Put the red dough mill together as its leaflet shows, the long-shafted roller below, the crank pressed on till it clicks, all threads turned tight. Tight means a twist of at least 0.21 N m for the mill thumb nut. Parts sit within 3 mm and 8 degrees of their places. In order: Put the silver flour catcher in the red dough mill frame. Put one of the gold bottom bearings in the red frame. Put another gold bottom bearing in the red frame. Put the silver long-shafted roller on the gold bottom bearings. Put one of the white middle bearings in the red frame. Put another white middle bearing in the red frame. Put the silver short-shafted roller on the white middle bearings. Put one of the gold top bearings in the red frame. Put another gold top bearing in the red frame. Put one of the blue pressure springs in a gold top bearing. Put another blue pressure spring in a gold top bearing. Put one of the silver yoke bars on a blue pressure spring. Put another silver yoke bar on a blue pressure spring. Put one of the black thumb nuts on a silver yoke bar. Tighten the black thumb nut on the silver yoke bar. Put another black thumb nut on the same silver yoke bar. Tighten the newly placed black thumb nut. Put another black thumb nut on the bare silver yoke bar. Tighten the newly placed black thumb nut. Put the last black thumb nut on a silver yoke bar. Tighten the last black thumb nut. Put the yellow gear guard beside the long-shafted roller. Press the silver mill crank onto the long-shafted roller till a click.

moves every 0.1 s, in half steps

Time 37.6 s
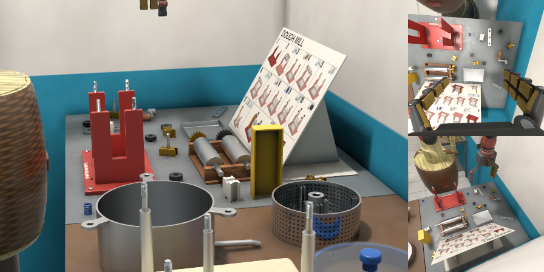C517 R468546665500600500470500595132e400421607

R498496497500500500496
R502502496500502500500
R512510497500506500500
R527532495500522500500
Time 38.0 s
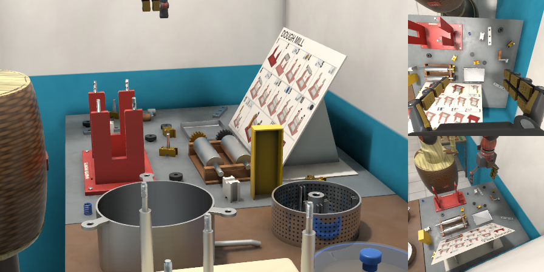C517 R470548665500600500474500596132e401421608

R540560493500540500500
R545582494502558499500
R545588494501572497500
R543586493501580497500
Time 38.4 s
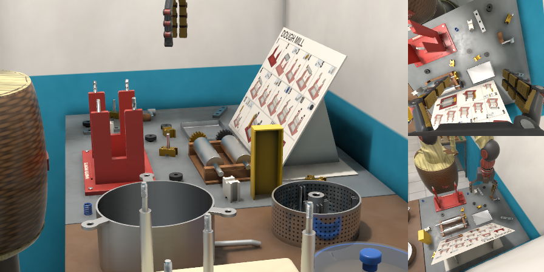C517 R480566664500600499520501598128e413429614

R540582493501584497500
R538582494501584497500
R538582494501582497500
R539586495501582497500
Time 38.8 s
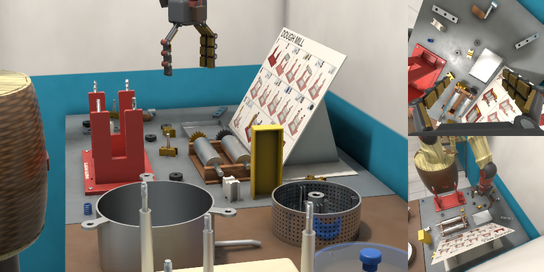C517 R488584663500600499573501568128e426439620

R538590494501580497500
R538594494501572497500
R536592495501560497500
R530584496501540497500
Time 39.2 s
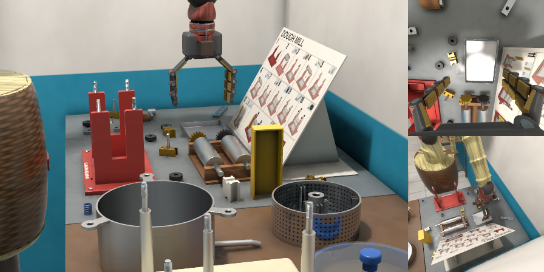C517 R497605662499600499597501525128e438453625

R523572496501518497500
R514552496
R505532497
R500512500
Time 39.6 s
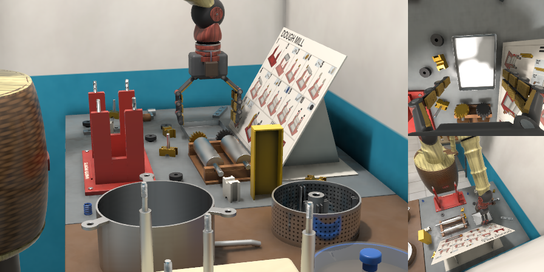C517 R500615662500600499598500521128e445462628

R497502499
hold
hold
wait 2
R498494497
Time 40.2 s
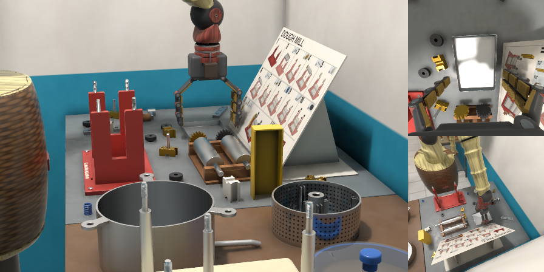C517 R499616662500600499598500521128e445463628

R497494495
hold
hold
hold
R500502500
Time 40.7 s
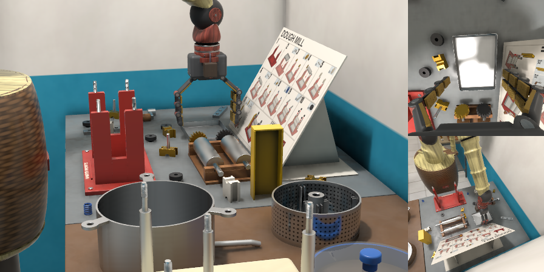C517 R499615662500600499598500521128e445462628

R502512499
R502522499502498499500
R499526498
R499520498
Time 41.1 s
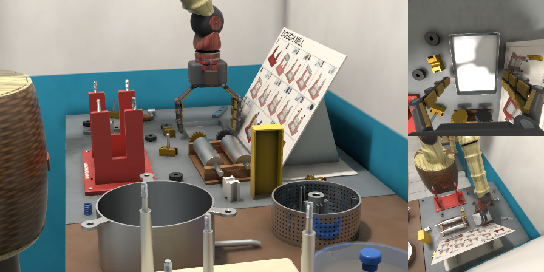C517 R500621662500600500597500522128e446466629

R499510498
R499502498
hold
hold
R499496498500500500472
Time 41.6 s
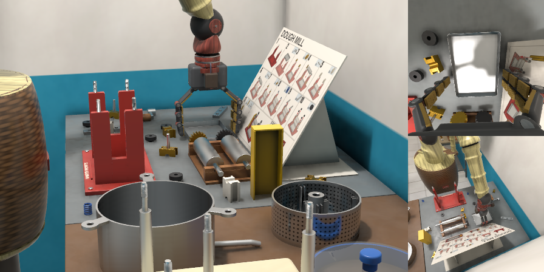C517 R500622662501600500598499522128e447467629

hold
hold
hold
hold
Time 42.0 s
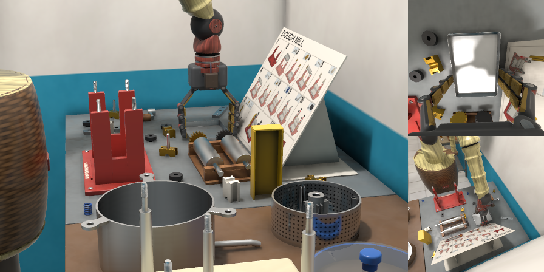C517 R500622662501600500598499522111e447467630

hold
hold
hold
hold
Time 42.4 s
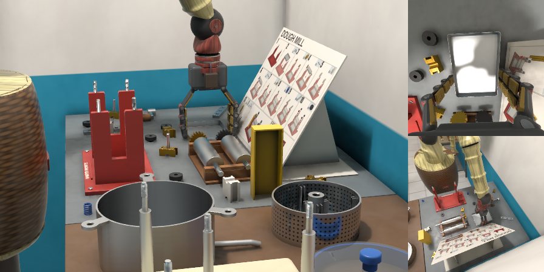C517 R500622662501600500598499522109e447467629

hold
hold
hold
R499480498
R498460497
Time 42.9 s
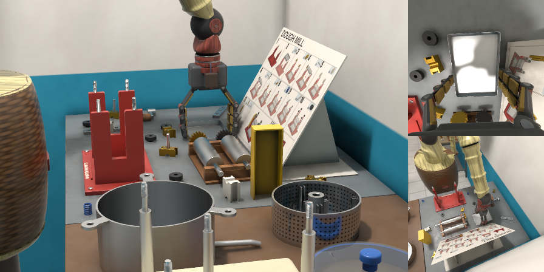C517 R500621662501600500598499522109e447466629

R497428495
R491404489
R480394475
R470398457
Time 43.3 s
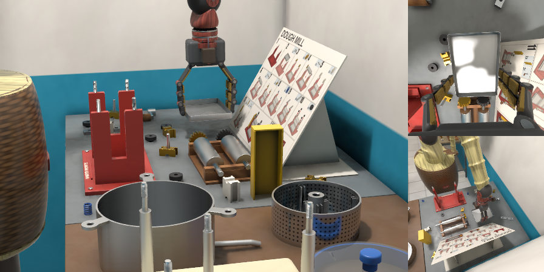C517 R498603660501600500597499522109e439453624

R462408444
R455416436499502503500
R449426430
R446430425
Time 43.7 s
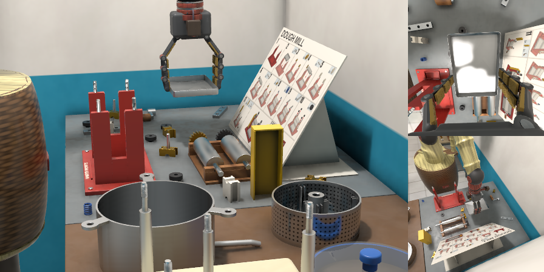C517 R488586647501600501598499521109e427438613

R444436422
R443440420
R442446418498502501500
R441448416
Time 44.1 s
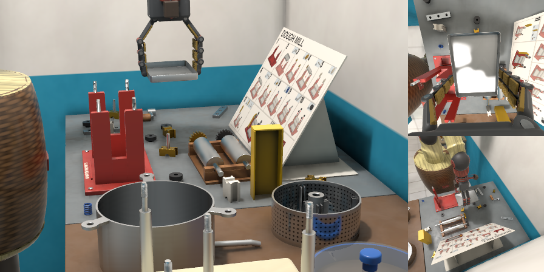C517 R476574631501600500598499521109e412426601

R438452416
R437458414
R436464412499502503500
R437470410
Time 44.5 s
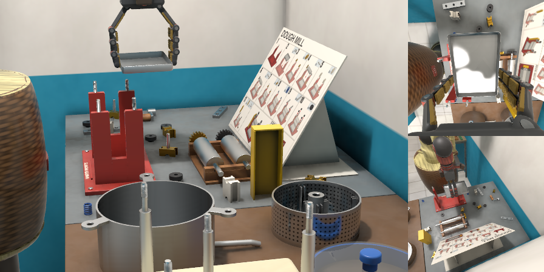C517 R463565613501600501598499520109e395419590

R436482408
R439498413
R455524436
R474544464
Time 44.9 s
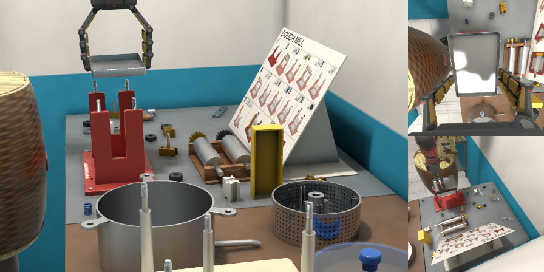C517 R451565596501600501598499520109e383417584

R491544485
R497528495
R496510498
hold
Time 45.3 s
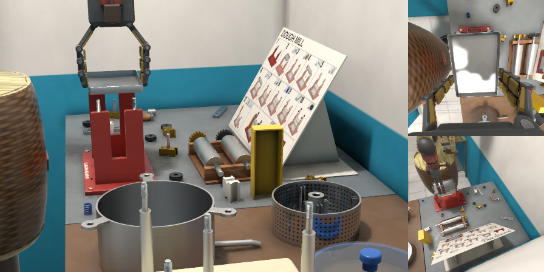C517 R450573595500600500598500520109e389419585

hold
hold
hold
hold
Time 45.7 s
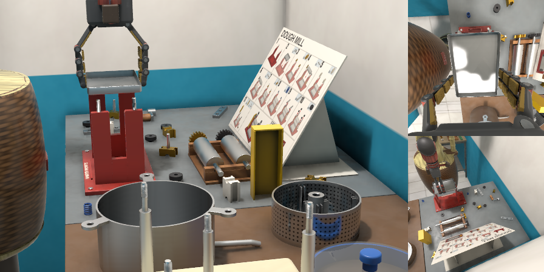C517 R450573594500600500598500520109e389419585

hold
R500502496
R500510496
R501520497
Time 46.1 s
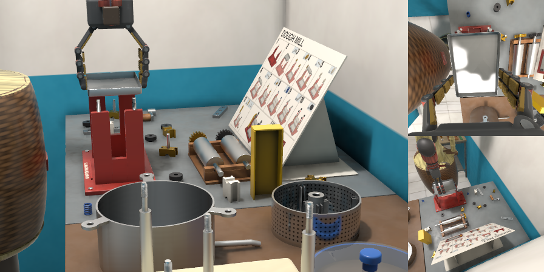C517 R450574594500600500598500520109e390420585

R502524499
R499526498
R496524498e535510507
R496520498
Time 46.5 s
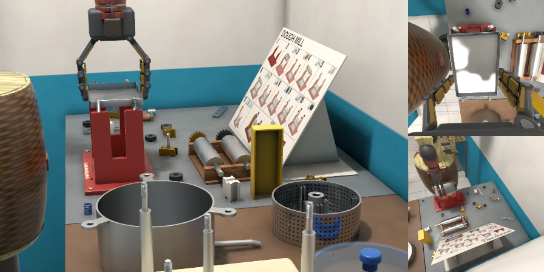C517 R450580594500600500598500520109e397422586

R499514498
R497508499
hold
hold
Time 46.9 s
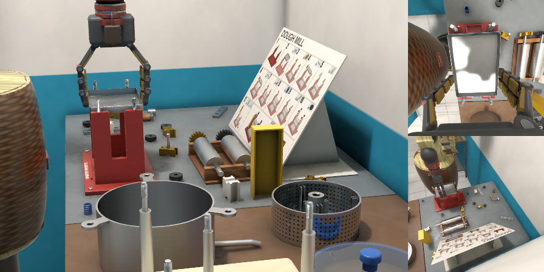C517 R450583594500600500598500520109e399422586

hold
R499512498
R499532498
R499558498
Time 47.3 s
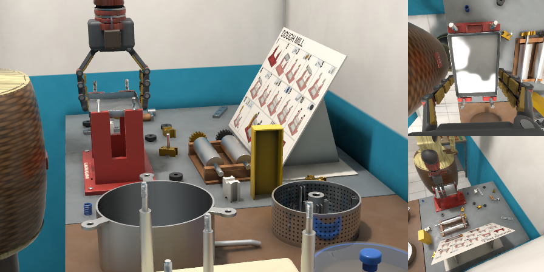C517 R450586594500600500598500520109e403424587

R501574497
R498584497
R498584497
R496576498
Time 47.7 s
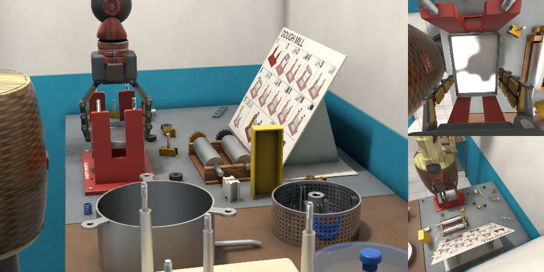C517 R450604594500600500598500520109e420435589

R497566499
R497546499
R497526499
R499508498
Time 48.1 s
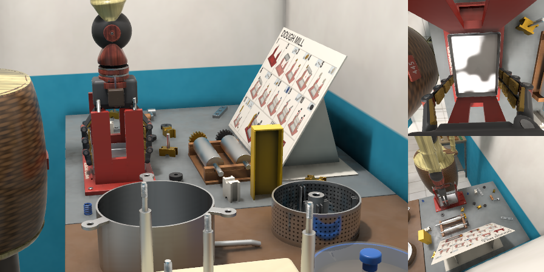C517 R450616594500600500598500520109e430444591

R497500499
hold
hold
hold
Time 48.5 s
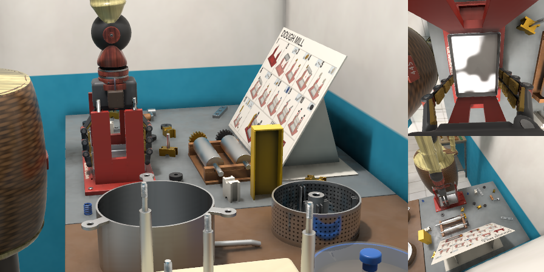C517 R450616594500600500598500520109e430444591

R497506499
R497514499
R497514499
R499510498499500498500
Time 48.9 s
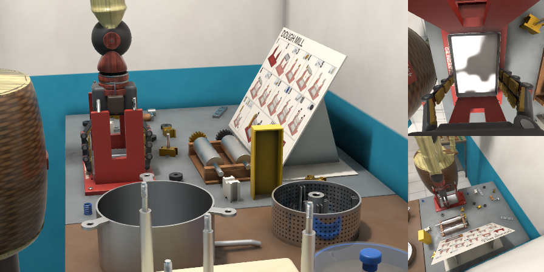C517 R450619594500600500598500520109e433447591

hold
hold
hold
hold
hold
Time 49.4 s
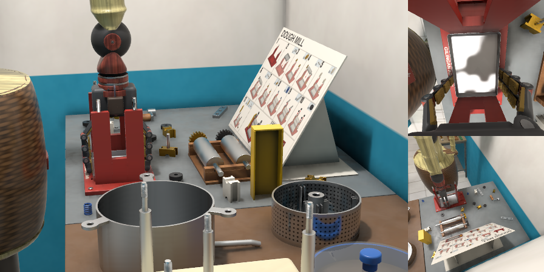C517 R450620594501600500598499520109e433447591

R499498498500500500513
hold
hold
hold
hold
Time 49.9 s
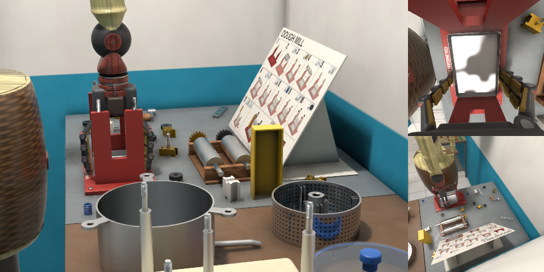C517 R450620594501600500598500520118e433448591

hold
hold
hold
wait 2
R498482501
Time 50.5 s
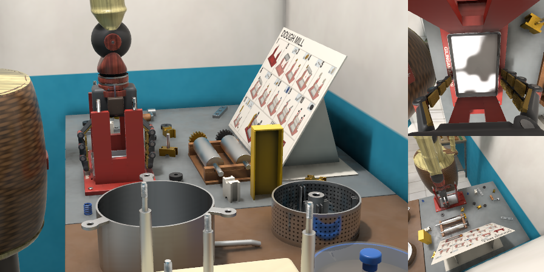C517 R450619594500600500598500520122e433448591

R498462501
R500432504500498500500
R503410510500496500460
R506398518500496500460
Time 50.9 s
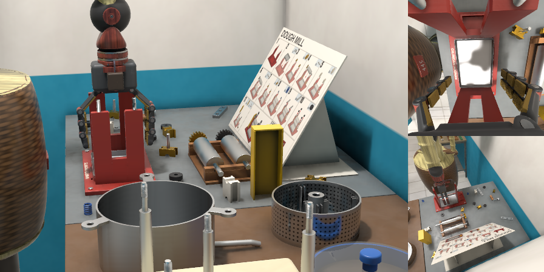C517 R450604596501600500598499522122e422437591

R507396528500496500460
R511398538499494503500
R516402546499492503500
R519408556501492502460
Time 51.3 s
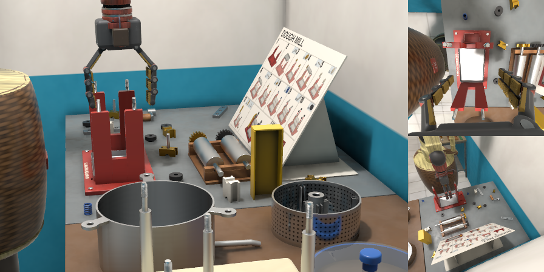C517 R453583604501600499597499526109e404425591

R523414566501494502460
R523426575501494502460
R528436583503492501460
R531450591503492501460
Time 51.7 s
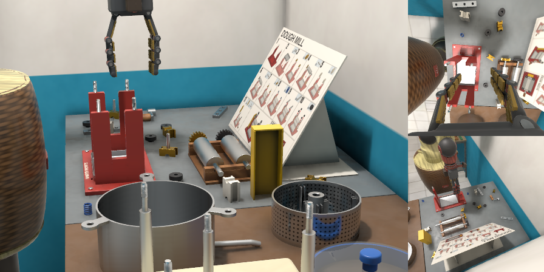C517 R459569621501600499595499531073e396420593

R532464597501492502460
R532484600501492502500
R532500600503492501500
R532520597502492499500
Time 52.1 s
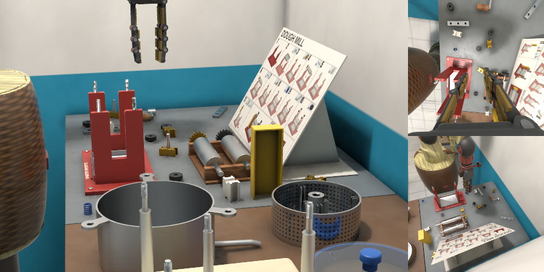C517 R466567642500600499593500536038e402423602

R531538591502492499500
R525560581503494501500
R523574570504494500500
R519586556503494498500
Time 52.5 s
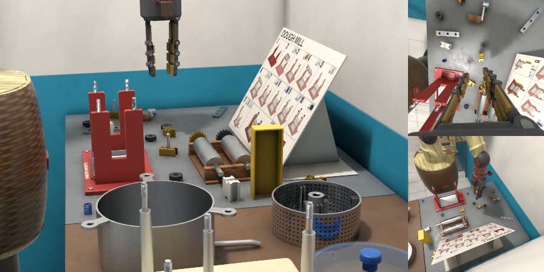C517 R472580659500600499591500541038e415432615

R514594543
R508600530502496499500
R505600520
R502588511
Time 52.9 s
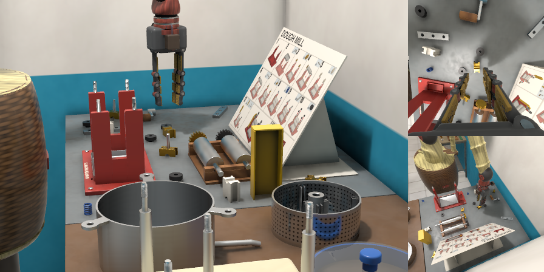C517 R474601666500600499590501543038e426445627

R499572503
R500548500
R499530498
R499510498
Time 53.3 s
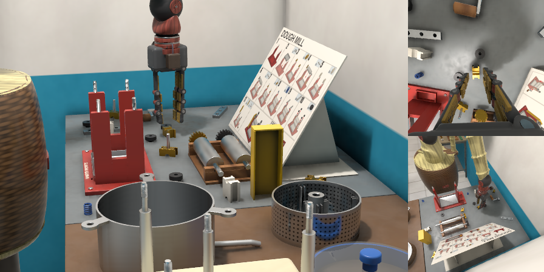C517 R474611666500600499590500543038e430453631

R498502497
hold
hold
R499506498502500499500
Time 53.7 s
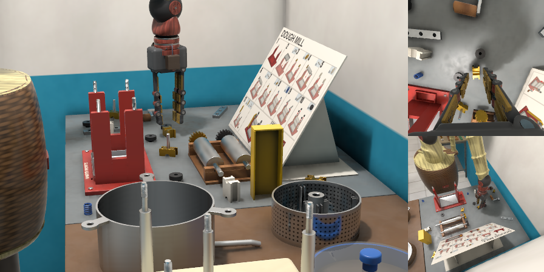C517 R474612666501600500590500543038e431453631

R499514498
R496524498
R499526498
R499522498
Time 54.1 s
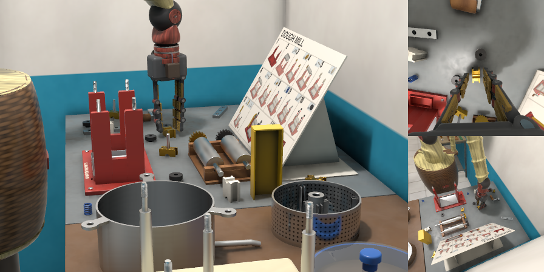C517 R474617666501600500590499543038e433456633

R499514498
hold
hold
R499496498502500499474
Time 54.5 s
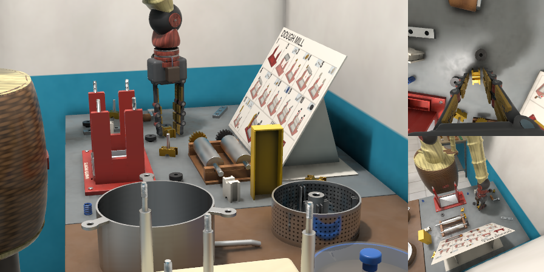C517 R474619666501600500590499543038e433458633

hold
hold
hold
hold
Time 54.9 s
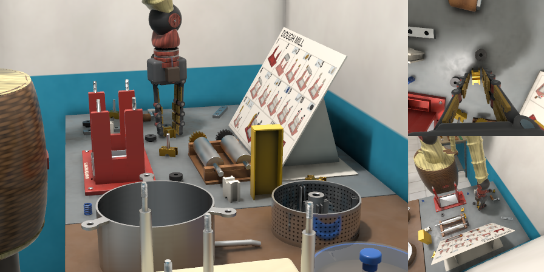C517 R474619666501600501590499543030e433458633

hold
hold
hold
hold
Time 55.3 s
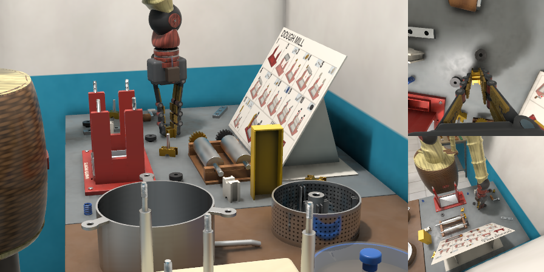C517 R474619666501600501590499543021e433458633

hold
hold
hold
R498480497
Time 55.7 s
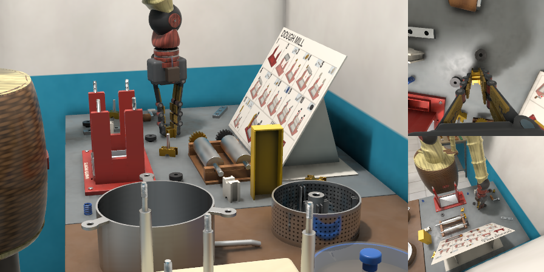C517 R474619666501600501590499543021e433458633

R498462497500498500500
R495434491500488500500
R487414482499474503500
R481402472501460502500
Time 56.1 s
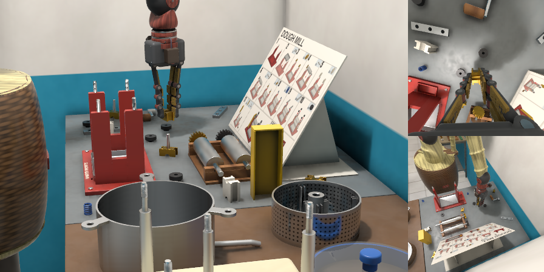C517 R473604664501600501584499554021e428449628

R474404460500448500500
R469408451498440501500
R465412444498436501500
R461420439498434501500
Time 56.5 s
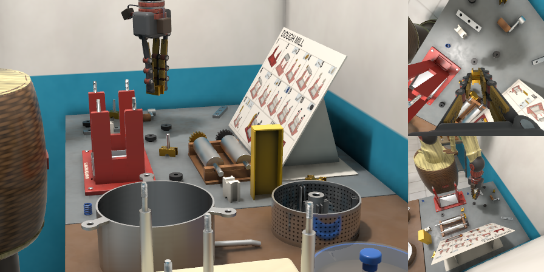C517 R466586654501600502553498585021e416434616

R458426434498432501500
R455430429499432503500
R453434425499434503500
R451440422498440501500
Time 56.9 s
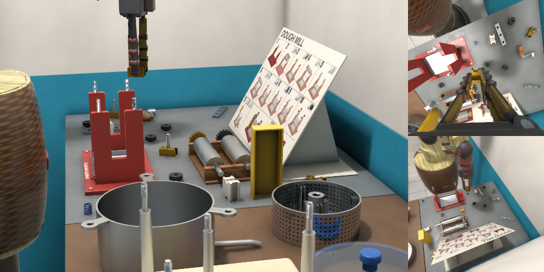C517 R456572639500600502507498600021e401424602

R449450421498448501500
R446468418498460501500
R449490421498474501500
R465520444498486501500
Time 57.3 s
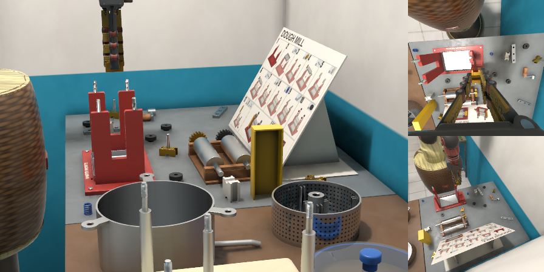C517 R445567623500600502481498598021e387418591

R483542471
R496542489
R498528497
hold
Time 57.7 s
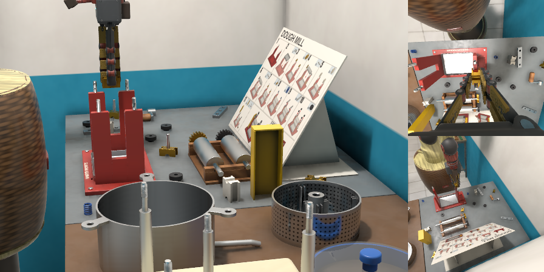C517 R445576622499600501480499598021e392421593

R495498496
hold
hold
hold
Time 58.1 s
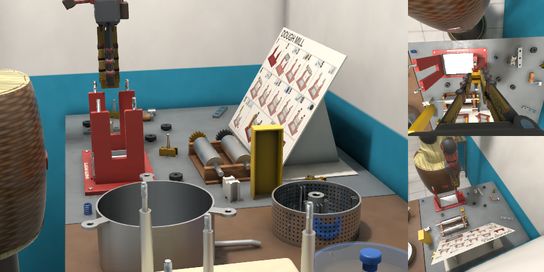C517 R444575621500600501480499598021e391421593

hold
hold
R500502496499500498500
R502508496497500499500
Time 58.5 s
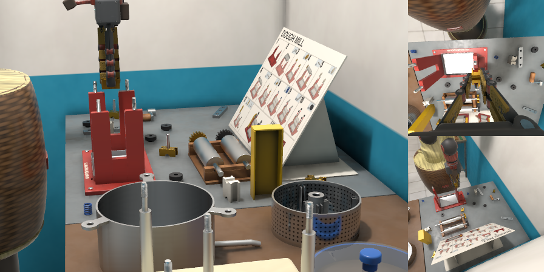C517 R444576621500600500480500598021e392421593

R501510497
R499510498
R498508497
R498506497
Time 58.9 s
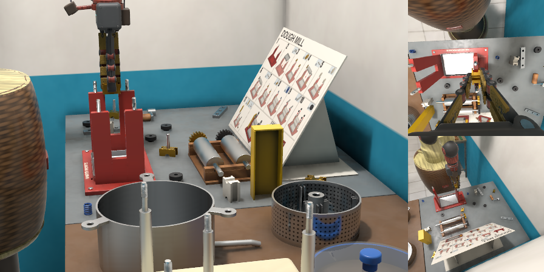C517 R445579621500600500480500598021e394422594

hold
hold
hold
R499512498
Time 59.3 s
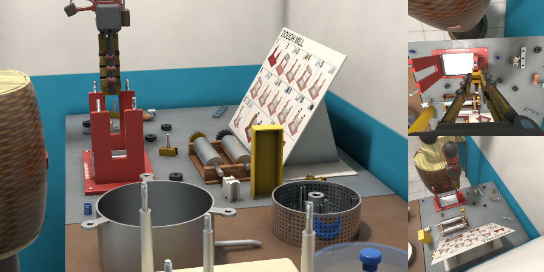C517 R445579621500600500480500598021e395422595

R499530498
R499546498
R498554497
R498558497
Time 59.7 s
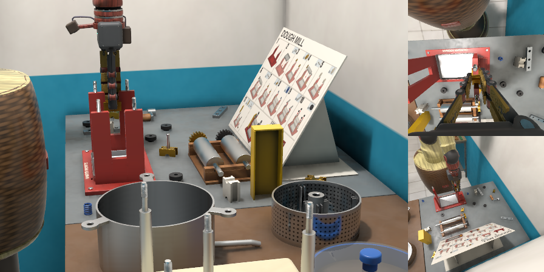C517 R445591621499600500480500598021e403427599

R498558497
R498552497
R498542497
R498528497
